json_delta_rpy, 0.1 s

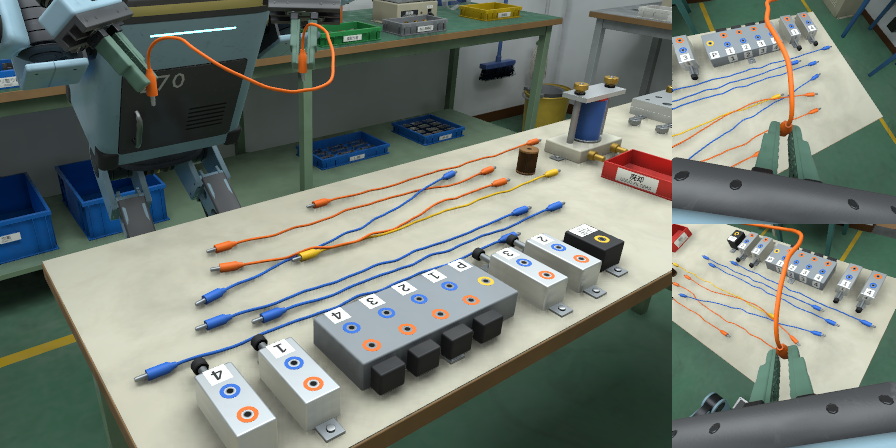R 506 -213 1071, 48 44 -76, 68 -73 0, 12. L 486 45 1060, 52 -38 -76, -58 -81 1, 12. Base. Camera 1290 -457 1274, -72 51 -47, 57 82 1

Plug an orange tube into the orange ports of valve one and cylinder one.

{"right": {"grip": 0.00}, "left": {"grip": 0.00}}
